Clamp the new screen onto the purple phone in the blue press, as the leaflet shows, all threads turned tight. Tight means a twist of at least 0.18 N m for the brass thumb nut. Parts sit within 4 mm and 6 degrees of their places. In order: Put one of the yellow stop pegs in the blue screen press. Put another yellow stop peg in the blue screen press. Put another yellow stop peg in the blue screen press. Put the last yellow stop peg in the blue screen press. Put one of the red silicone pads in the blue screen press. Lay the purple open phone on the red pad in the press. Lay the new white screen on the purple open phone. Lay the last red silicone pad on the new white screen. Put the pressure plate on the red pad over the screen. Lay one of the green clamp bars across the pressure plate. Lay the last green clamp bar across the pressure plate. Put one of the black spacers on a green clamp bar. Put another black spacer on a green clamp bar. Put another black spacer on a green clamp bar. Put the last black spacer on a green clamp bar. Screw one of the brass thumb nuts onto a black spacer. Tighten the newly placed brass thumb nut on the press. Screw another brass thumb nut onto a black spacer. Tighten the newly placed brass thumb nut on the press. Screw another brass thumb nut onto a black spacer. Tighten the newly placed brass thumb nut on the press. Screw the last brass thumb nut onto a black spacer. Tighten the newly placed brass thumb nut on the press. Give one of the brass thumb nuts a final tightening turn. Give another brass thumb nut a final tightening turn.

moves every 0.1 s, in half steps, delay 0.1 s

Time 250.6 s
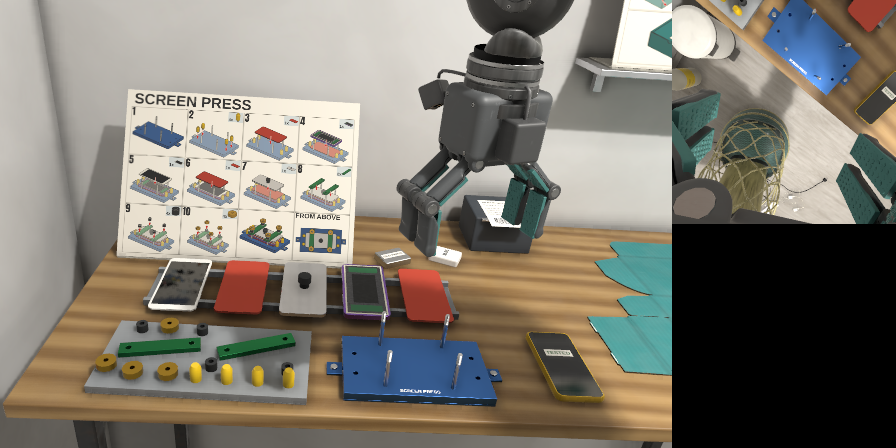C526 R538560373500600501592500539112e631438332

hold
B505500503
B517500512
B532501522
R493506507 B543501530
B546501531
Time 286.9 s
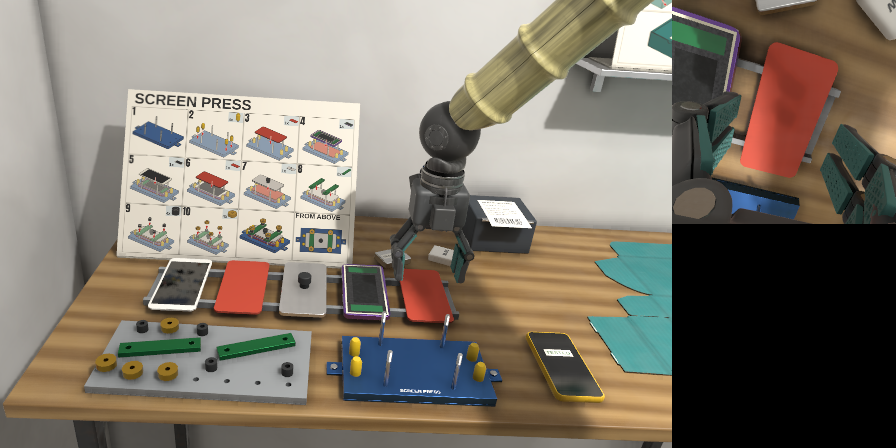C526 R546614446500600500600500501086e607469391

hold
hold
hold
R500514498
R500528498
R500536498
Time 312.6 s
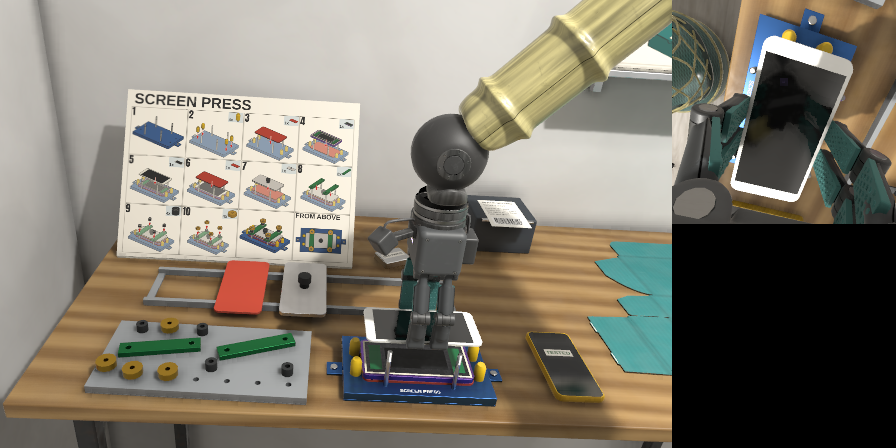C526 R537606401500600500499500600072e621465388

R498500498
hold
hold
R500504500
R500510498
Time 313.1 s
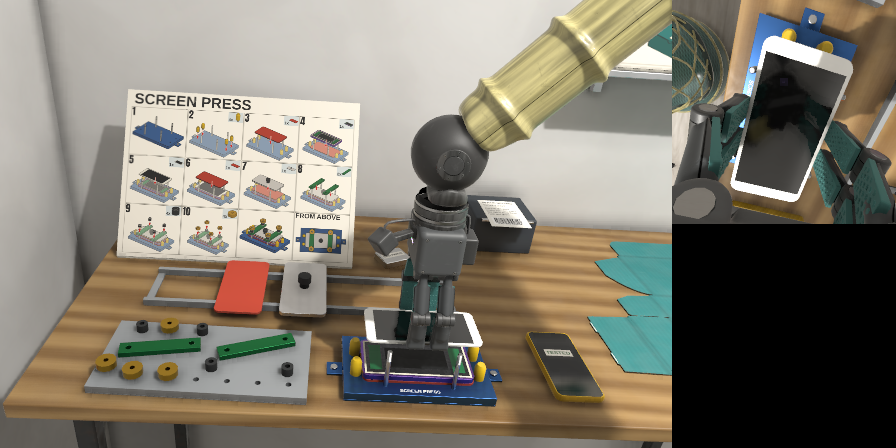C526 R537607401500600500500500600072e621465388

R500520498
R500528500500498500500
R498534500
R498536500
R500528500
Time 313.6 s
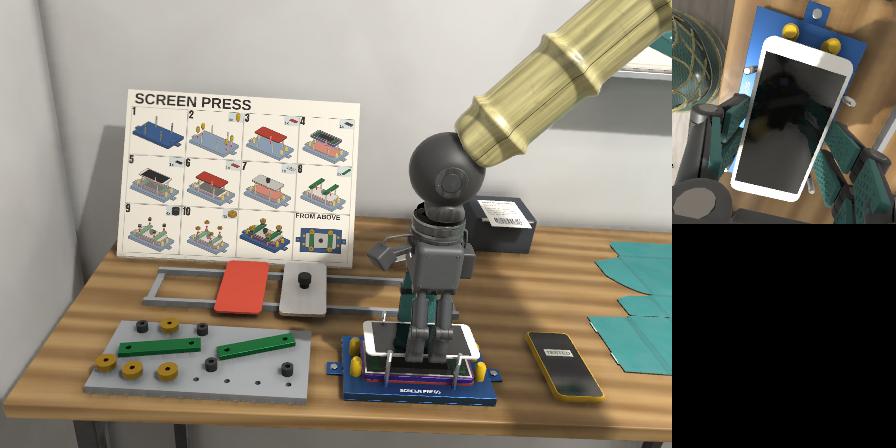C526 R537613401500600500499500600072e617467390

R500520500
R500514500
R500514498e497510508
R500512500
R500510500
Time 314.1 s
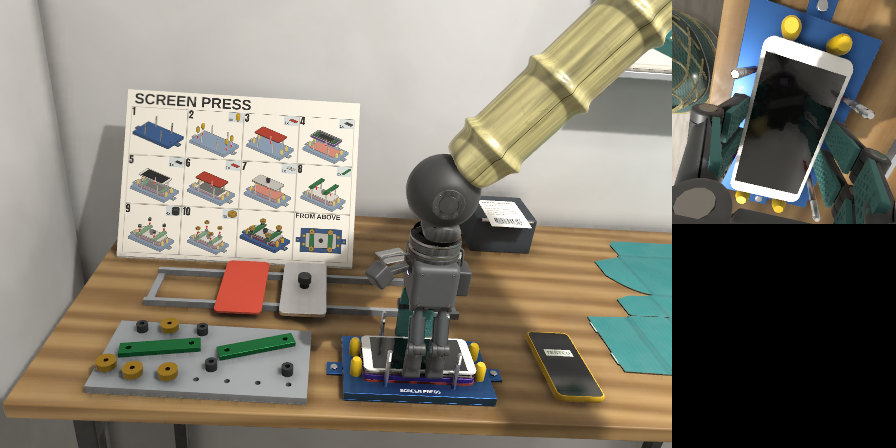C526 R537619401500600500499500600072e614470392

hold
hold
R500500500500500500500
hold
hold
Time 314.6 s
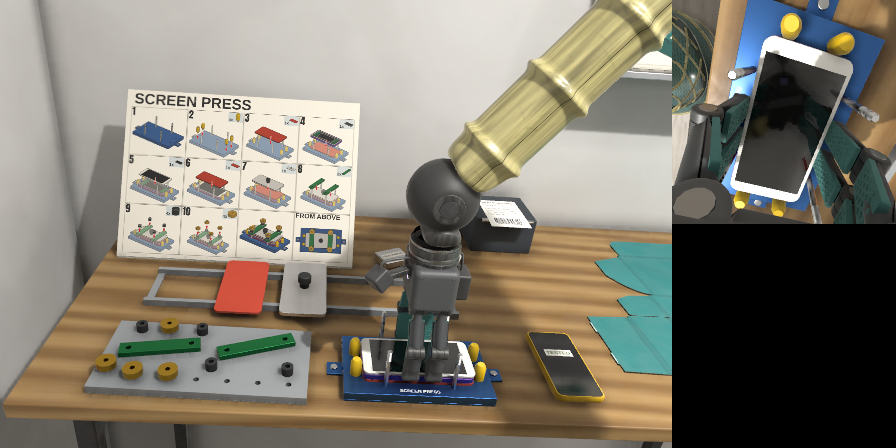C526 R537619402500600501499499600072e613470392

hold
R498500500500500500511
hold
hold
hold
R500494498
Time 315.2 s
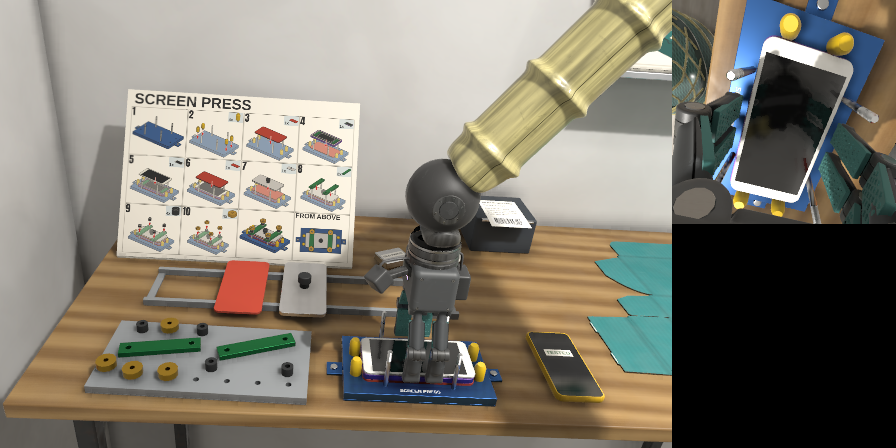C526 R536620402500600501499499600083e613470392

R500484498498500500500
R498464500
R493436505
R480420513500510500503e528472478
R457426527500528500500e499476482
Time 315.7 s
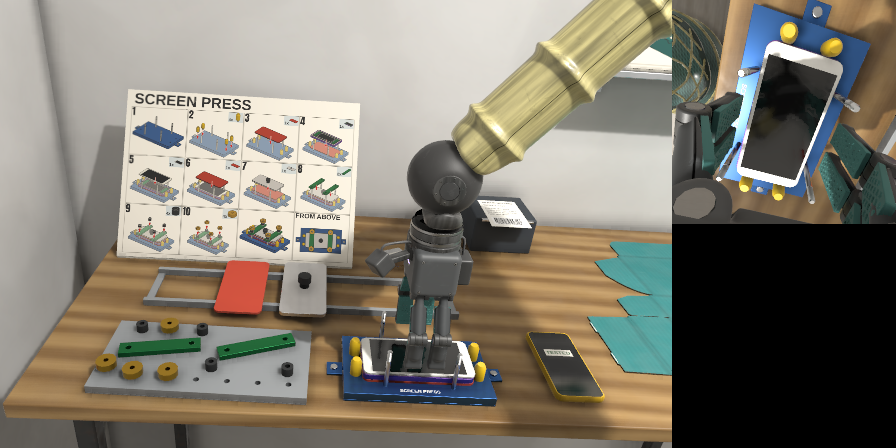C526 R536612402500600500499500600083e617467390

R434446544500544498500e462484487
R418472553500554498500e430496496
R411490556500560500500e415506500
R413498558502560500500e409512501
R413500558502560500500
